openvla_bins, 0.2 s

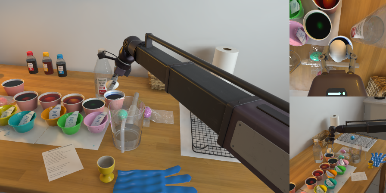R -143 -51 916, -50 75 43, -7 -53 84, 41. Camera 520, 5 -87 -49

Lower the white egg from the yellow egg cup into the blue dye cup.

132 130 136 122 135 112 136
